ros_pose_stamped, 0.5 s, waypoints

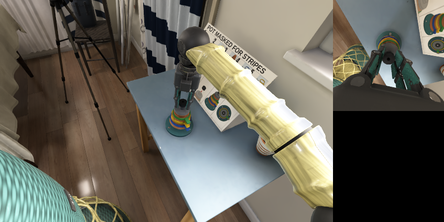R 653 76 921, -1 0 -100, 64 -77 -1, 28. Camera 314 -225 1413, 41 47 -78, 79 -61 4
pose: {position: {x: 0.6531, y: 0.0762, z: 0.9206}, orientation: {x: -0.941, y: -0.339, z: 0.004, w: 0.002}}
gripper: {position: 0.0276}

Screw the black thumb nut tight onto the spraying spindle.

pose: {position: {x: 0.6534, y: 0.0756, z: 0.9203}, orientation: {x: -0.991, y: 0.137, z: 0.006, w: -0.001}}
gripper: {position: 0.0188}
